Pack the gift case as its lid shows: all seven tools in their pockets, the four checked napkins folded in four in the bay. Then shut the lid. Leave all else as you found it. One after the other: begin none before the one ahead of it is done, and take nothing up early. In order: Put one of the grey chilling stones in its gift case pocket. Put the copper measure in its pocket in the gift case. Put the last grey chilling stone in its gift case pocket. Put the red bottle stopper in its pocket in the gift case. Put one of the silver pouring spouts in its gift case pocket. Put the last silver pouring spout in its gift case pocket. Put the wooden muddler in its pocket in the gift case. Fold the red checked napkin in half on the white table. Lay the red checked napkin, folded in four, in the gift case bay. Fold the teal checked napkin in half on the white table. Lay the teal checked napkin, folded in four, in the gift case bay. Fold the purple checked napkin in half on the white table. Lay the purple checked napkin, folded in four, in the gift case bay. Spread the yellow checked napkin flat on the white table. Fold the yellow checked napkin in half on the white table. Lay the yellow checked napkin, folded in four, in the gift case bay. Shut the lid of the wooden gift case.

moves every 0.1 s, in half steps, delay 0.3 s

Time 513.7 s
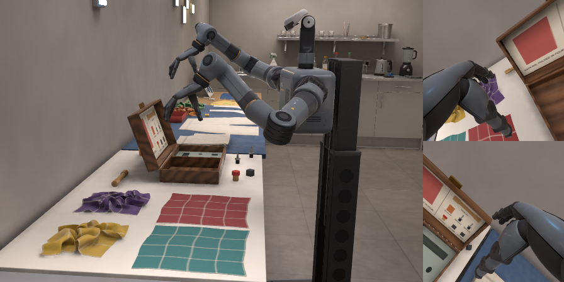C512 R469542815500600500400500494096t517487622i529606624m506607625r482607621e551535870 L475570690500600499600500506096t517513622i529394623m506393625r482393621e555568636

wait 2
Rr501490501
Rr504458495
Rr505437468
Rr504449448
Rr501477454
hold
Rr500500492
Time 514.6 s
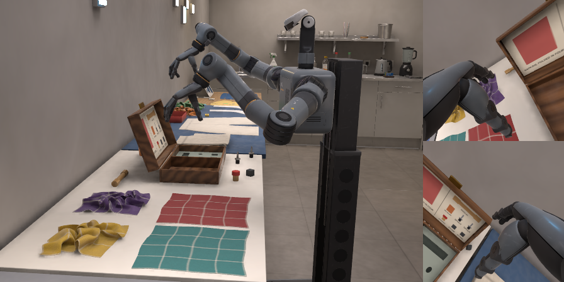C512 R469542815500600500400500494096t517487622i529606624m506607625r487551603e551535870 L475570690500600499600500506096t517513622i529394623m506393625r482393621e555568636

hold
Rr500500499
R497502494496500500500
R495502486490502501500
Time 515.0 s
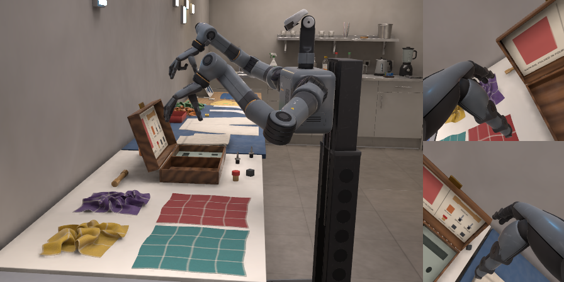C512 R469542815500600500400500494096t517487622i529606624m506607625r487540568e551535870 L475569690500600499600500506096t517513622i529394623m506393625r482393621e555568636

R492504481482504500500
R487506473474504501500
R485506465466506501500e500514502
R484504457458508500500e502512502
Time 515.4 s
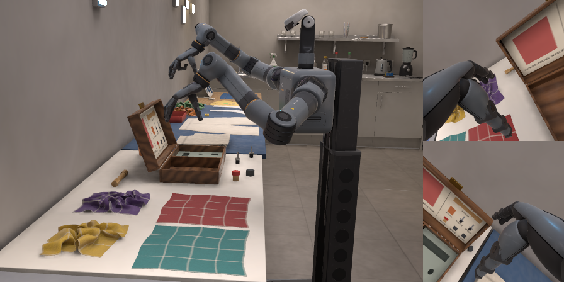C512 R468542813500600495400499495096t517487622i529606624m506607625r487540567e550536870 L475570690500600499600500506096t517513622i529394623m506393625r482393621e555568636

R483500451450510499500e504518504
R481494448441514496500e500522502
R483484445433516490500e500524502
R485474445422518485500e502526502
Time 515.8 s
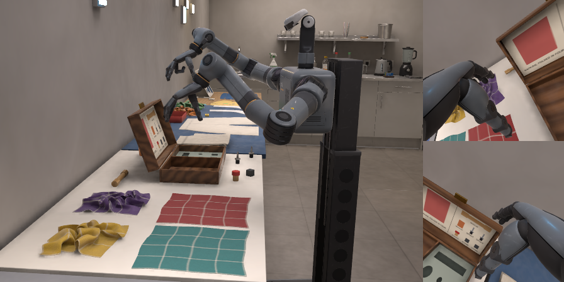C512 R465543804499595468400499500096t517487622i529606623m506607625r487540567e550539871 L475570690500600499600500506096t517513622i529394623m506393625r482393621e555568636

R489462447413520478500e509526505
R496448454409522471500e511522507
R501438464408520465500e513518507
R505432473410516459500e513512507
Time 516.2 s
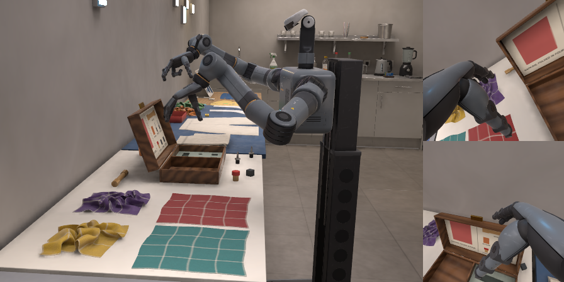C512 R462539792499572431401508510096t517487622i529606623m506607625r487540567e550543871 L474570690500600499600500506096t517513622i529394623m506393625r482393621e555568636

R508432483413512452500e515508507
R507434493417510448500e515500509
R502438502418508444500e515496509
R495446511418508438500e517496506 Le500502500
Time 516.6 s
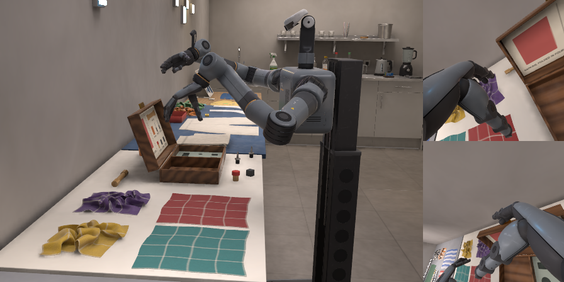C512 R461525783498514401409540508096t517487622i529606623m506607625r487540567e553547872 L474570690500600499600500506096t517513622i529394623m506393625r482393621e555568636

R486458521419508431500e517494506 Le500502500
R475472531421508427500e517492506
R466486540422510425500e517490506
R458502546422512421500e517490506
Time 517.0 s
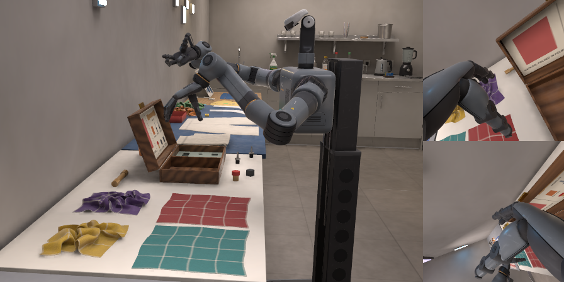C512 R460508784480452414437573474096t517487622i529606623m506607625r487540567e557546874 L475570690500600499600500506096t517513622i529394623m506393625r482393621e555568636

R455520551424514419500e517486504
R455536555428514421500e519486506
R459548554430516422500e516482502
R463558554432518422500
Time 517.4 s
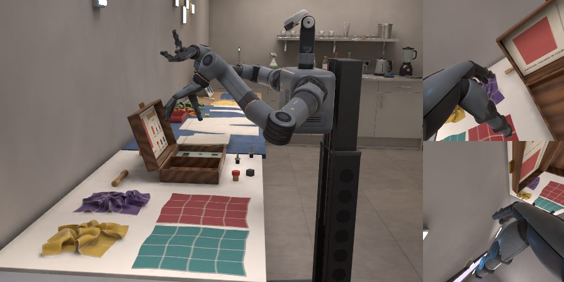C512 R451506795440435453477570433096t517487622i529606623m506607625r487540567e560543875 L474569690500600499600500506096t517513622i529394623m506393625r482393621e555568636

R469570551436518422500
R477576548439518426500
R486582546441520425500
R496586545443522427500e514476499
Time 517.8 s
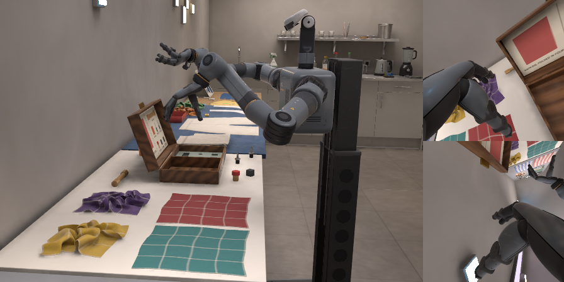C512 R442517806409461486498539408096t517487622i529606623m506607625r487540567e563540876 L475570690500600499600500506096t517513622i529394623m506393625r482393621e555568636

R504586544447526429500
R512592545449528429500
R517588549453532430500e512482499
R523584548457534432500e508490499
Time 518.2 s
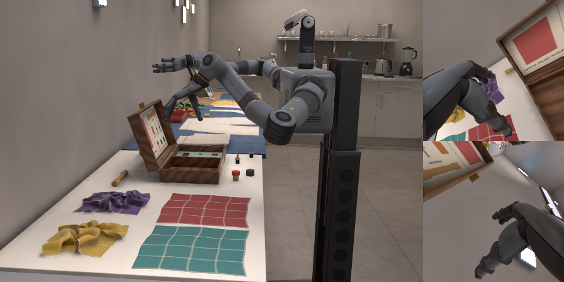C512 R438536818401513507493497400096t517487622i529606623m506607625r487540567e567535876 L474570690500600499600500506096t517513622i529394623m506393625r482393621e555568636

R531578547459534434500e508490499
R537568547462532435500e508490499
R542560544466532437500
R546548536468530441500
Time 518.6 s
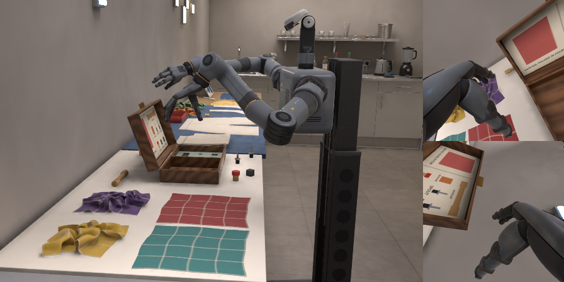C512 R443559829429569513458472414096t517487622i529606623m506607625r487540567e570531876 L474570690500600499600500506096t517513622i529394623m506393625r482393621e555568636

R547538530471526447500
R546528524475522450500
R546520518478518456500
R541512512480514462500
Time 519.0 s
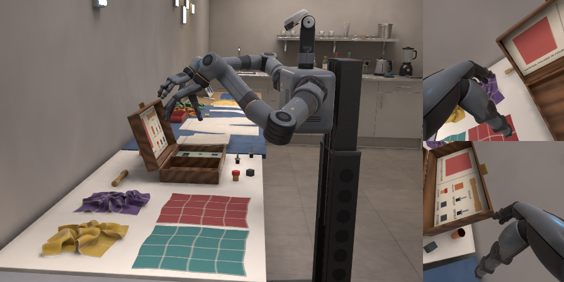C512 R454572837468595503428478434096t517487622i529606623m506607625r487540567e571529875 L475570690500600499600500506096t517513622i529394623m506393625r482393621e555568636

R535506509483512468500
R529502505488510475500e500506502
R522500502490506481500e500506502
R516500502493504487500e498502500
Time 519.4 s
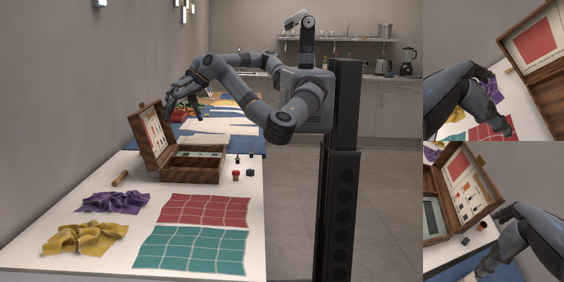C512 R463576840495599491417491445096t517487622i529606623m506607625r487540567e572527875 L475570690500600499600500506096t517513622i529394623m506393625r482393621e555568636

R508498501495502492500
hold
hold
hold
